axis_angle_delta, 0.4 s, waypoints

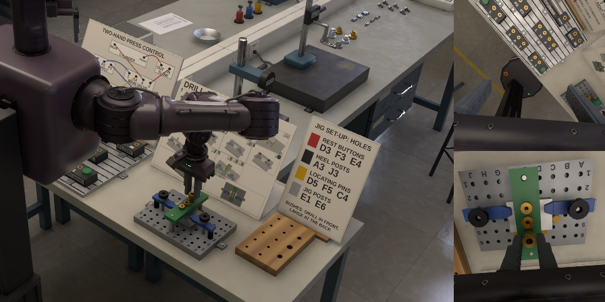R 399 -214 110, 0 0 -100, 8 100 0, 21. L 367 250 453, 0 0 -100, 64 -77 0, 110. Base. Camera -858 -992 1274, 73 39 -57, 52 -85 8

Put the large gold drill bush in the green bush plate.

right position: -0.1 0.0 -0.7; rotation: 0.98 0.19 -0.09 0.1; gripper: 1.1
left position: 0.0 0.0 0.0; rotation: 1.00 -0.03 -0.02 0.1
base: 0.0 0.0 0.0
